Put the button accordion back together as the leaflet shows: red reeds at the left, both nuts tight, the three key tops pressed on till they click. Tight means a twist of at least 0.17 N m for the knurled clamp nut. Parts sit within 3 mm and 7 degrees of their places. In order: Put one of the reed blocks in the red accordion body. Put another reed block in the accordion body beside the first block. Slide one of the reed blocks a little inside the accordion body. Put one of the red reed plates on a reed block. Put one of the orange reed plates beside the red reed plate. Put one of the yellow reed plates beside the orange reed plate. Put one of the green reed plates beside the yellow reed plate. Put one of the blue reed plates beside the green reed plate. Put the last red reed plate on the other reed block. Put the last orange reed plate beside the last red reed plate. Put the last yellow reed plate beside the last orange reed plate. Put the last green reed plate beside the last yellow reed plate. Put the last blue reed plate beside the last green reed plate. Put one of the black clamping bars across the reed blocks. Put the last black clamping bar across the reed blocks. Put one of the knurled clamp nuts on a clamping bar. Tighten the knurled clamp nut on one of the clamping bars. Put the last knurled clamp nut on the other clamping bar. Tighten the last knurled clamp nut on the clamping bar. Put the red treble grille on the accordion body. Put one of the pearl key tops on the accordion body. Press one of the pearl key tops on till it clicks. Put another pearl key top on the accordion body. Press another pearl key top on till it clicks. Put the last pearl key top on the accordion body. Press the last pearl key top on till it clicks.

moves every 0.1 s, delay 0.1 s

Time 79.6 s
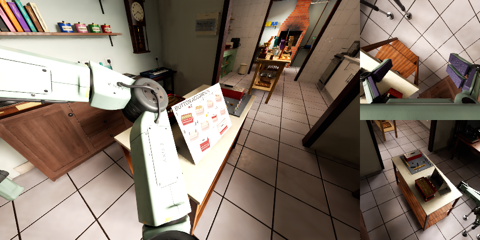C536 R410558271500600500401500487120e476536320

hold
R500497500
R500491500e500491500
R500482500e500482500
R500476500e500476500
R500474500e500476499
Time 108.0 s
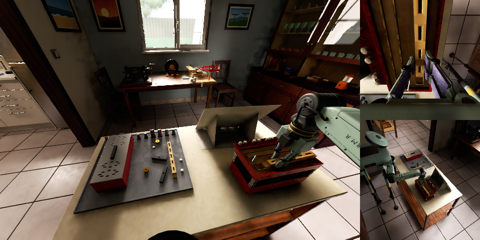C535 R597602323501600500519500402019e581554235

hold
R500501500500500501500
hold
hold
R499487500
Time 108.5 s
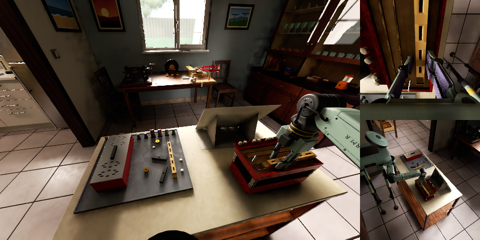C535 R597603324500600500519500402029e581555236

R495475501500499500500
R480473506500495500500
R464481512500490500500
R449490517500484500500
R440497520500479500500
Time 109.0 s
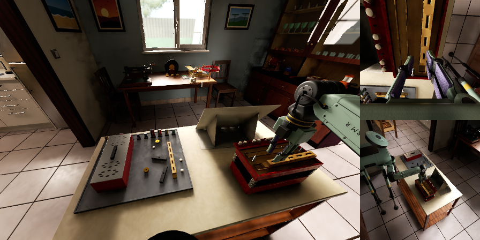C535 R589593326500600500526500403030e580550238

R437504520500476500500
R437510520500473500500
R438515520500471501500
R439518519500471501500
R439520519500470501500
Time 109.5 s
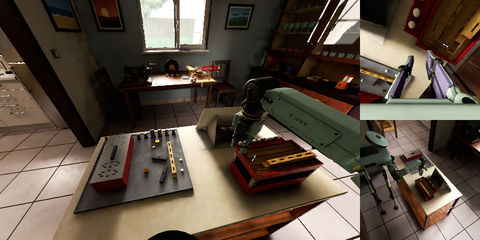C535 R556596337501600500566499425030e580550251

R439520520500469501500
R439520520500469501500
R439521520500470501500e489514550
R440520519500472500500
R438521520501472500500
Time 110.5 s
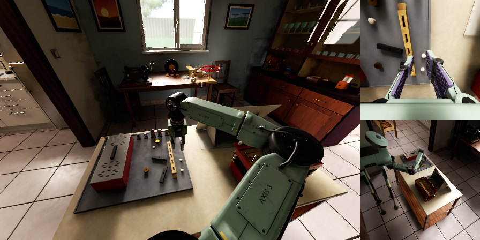C536 R493618357500600499599500514030e563560300

R485520505501497500500
R496511502
hold
hold
R501500500
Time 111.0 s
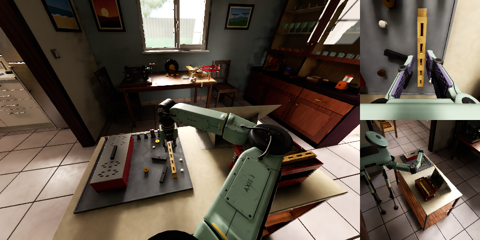C536 R485626360500600500598500521030e558564307

hold
hold
hold
R501511501
R503521502
R502522501
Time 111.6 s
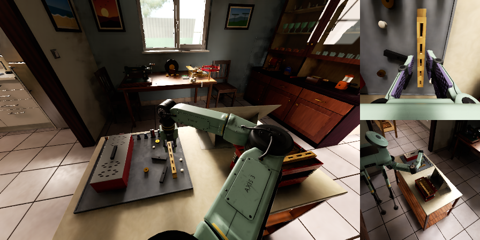C535 R485627360500600500598500521030e558564307

R501517500
R500509500
R500504500500501500500
hold
R500500500500500500482
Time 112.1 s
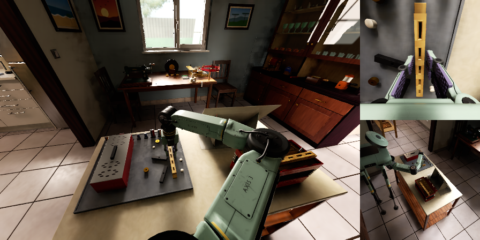C536 R486635360500600500598500520029e559568308

hold
hold
hold
hold
hold
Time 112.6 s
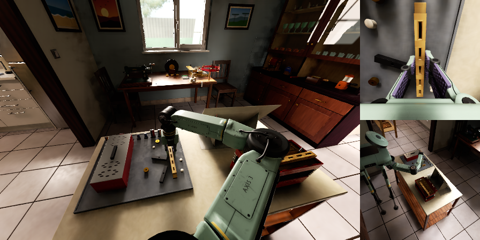C536 R486635360500600500598500520020e559568308

hold
hold
hold
hold
R501487500
R504473498500501500500
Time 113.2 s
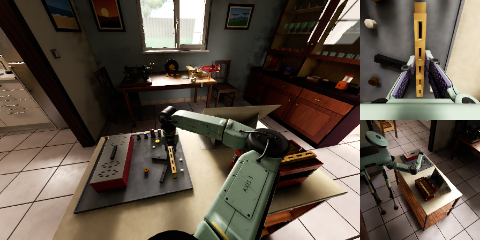C536 R486635360500600500598500520019e559568308

R517465489500504500500e514487482
R532464480500508500500
R544467474500512500500
R551469471499516500500
R555471471499520500500
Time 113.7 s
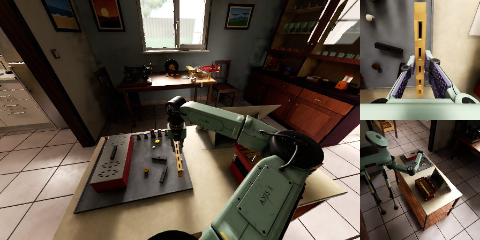C536 R497618353500600501600500510019e567561295

R557472473499522500500
R558472477499524500500
R558472480499525500500
R560472483499527500500
R561474485499528500500
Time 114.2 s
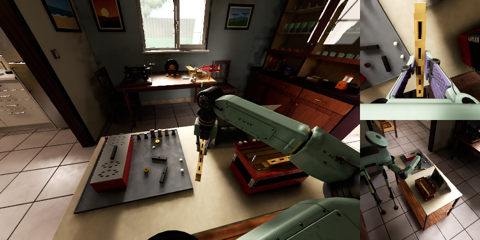C536 R526603340500600501595501470019e579554266

R563478488499529500500
R563483492499529499500
R566487496499530499500
R566490498499529499500
R567493502500527499500e500500494
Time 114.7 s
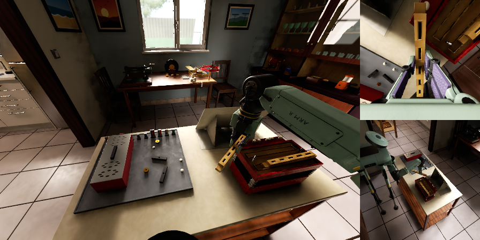C535 R560592334499600500567500426019e580549248

R567495506500525499500
R567498509500523499500
R564500512500520499500
R557504513500516498500
R545510512500510498500
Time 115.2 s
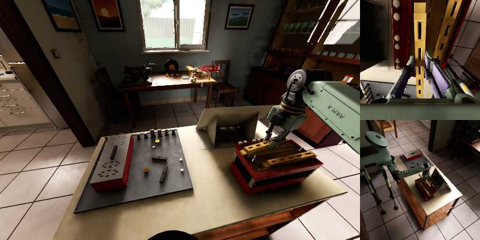C535 R595590337498600500529500404019e580550251

R527520508501505498500
R510526504501502499500
R502519501
hold
hold
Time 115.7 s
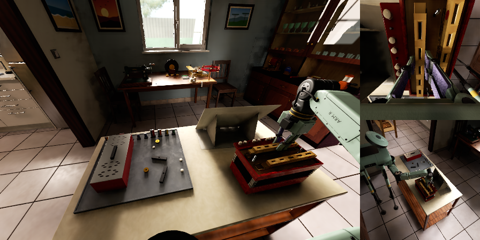C536 R607598340500600500519500402019e581554256

hold
hold
R501488501
R503478501
R510479502
R517489503500501500500
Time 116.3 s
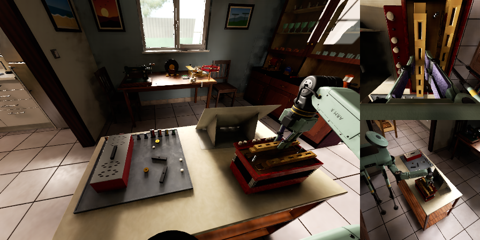C536 R608594341500600500519500402019e580552257

R514504503
R507516501
R502520500
R501517500
R500510500
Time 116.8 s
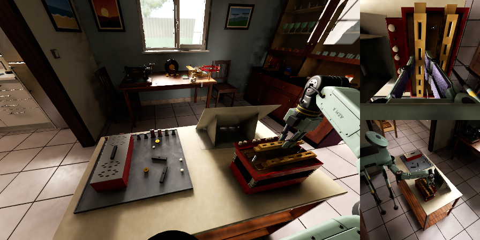C535 R613597342500600500518500402019e580554260

hold
hold
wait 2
R500501500
R500503500
R500505499
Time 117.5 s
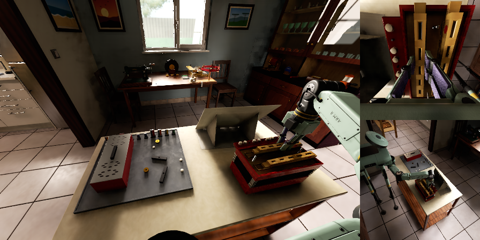C536 R613599342500600500518500402019e581555259

R500506499
R500506499
R500507500499501501500
R500507500
R500507500
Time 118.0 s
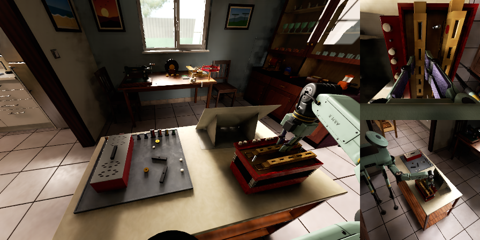C535 R613601342501600500518500402019e581556258

R500500500500500500500
hold
hold
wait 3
R500496500500501501500
R500493500
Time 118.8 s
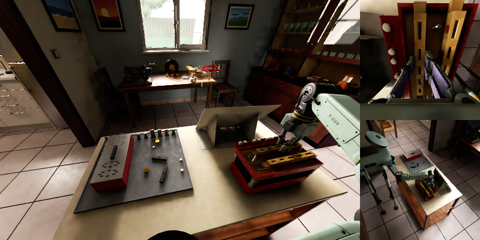C535 R613601342501600500518500402019e581556258

R500493500
hold
hold
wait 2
R501501500
R502503500
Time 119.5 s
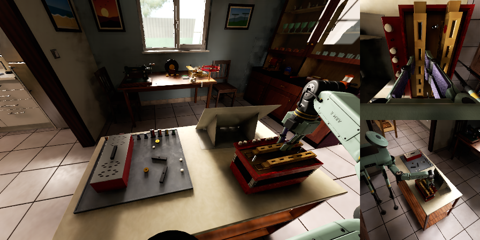C536 R613599342500600500517500402019e581555259

R502505501500499500500
R502506501
R501506500
R500506499
R500506500
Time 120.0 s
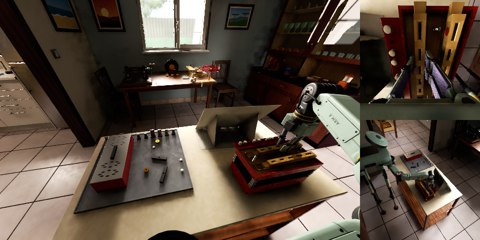C535 R614601342500600501518500402019e581556259

R500507500
R500500500
hold
hold
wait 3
R500495500
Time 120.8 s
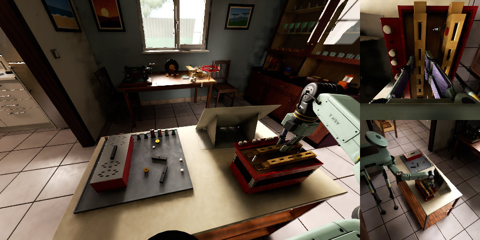C535 R614601342500600500518500402019e581556259

R500491500
R500493500
hold
hold
hold
R500499500
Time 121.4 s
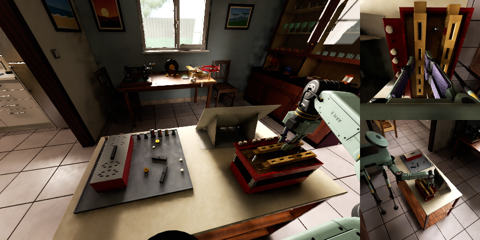C536 R614599342500600500518500402019e581555259

hold
hold
hold
R493501498499500501500
R486501497499500503500
R483501496499500503500
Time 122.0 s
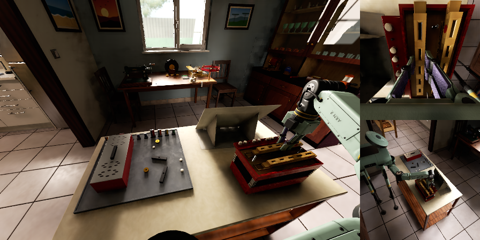C536 R612599341499600500518500402019e581555259

R483501497499500503500
R489500498
R497500499500501501500
hold
R500500500500500501500
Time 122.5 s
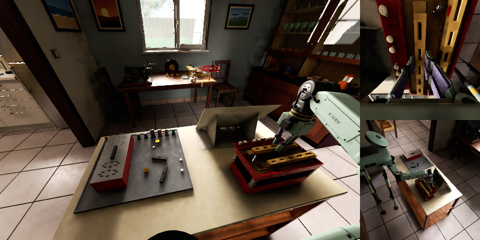C536 R607599340496600499517500402019e581555257

hold
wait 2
R500501500
R500503500
R500505500
R499505500
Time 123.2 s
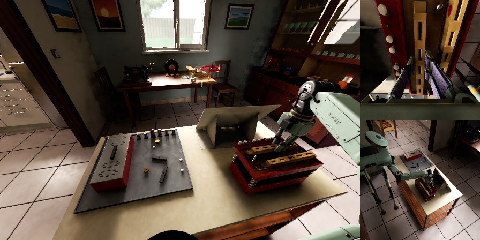C536 R607600340495600499518500402019e581555257

R499505500
R500504500
R501505500
R500505500
R500505500
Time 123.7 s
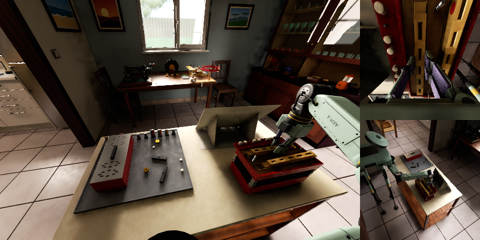C535 R607602340494600499518500402019e581557257

R500504500500499499500
hold
hold
R500496500
R500490500
R500489500
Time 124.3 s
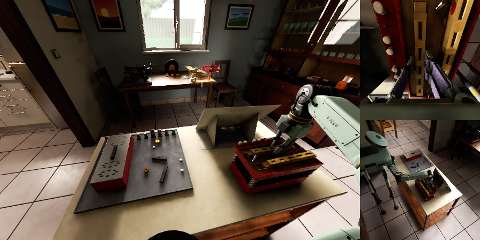C535 R607602340495600499518500402019e581556256

hold
hold
hold
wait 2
R500502501
R500505501
